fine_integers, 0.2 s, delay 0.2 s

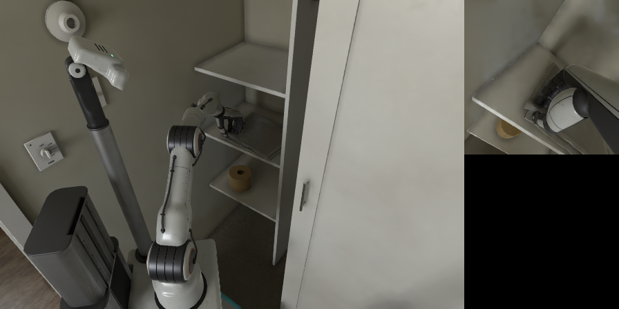R 311 795 878, 4 4 -100, 67 74 6, 19, tips 22 48 175, 30 88 177, 6 90 177, -18 85 172, -39 88 155. Camera 206 -502 1798, 7 77 -64, 99 -13 -4
31053,79526,87798,11185,29083,835,1902,2154,4837,17550,2970,8777,17717,591,8961,17729,-1768,8515,17237,-3877,8821,15514

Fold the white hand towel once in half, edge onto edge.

30736,79617,88869,9606,29733,777,3265,2149,3901,17648,2972,9360,17823,591,9314,17833,-1769,9445,17238,-3877,9734,15515
